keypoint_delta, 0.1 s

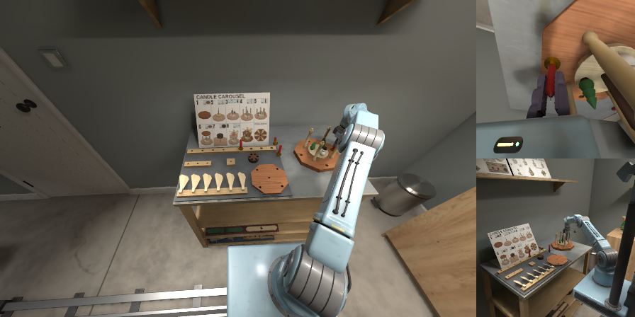R 538 586 650, 0 100 1, -84 0 -54, 12. Base. Camera 661, 0 73 68, 100 0 0

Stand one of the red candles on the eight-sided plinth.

R500500500513500508487500492 B500500500
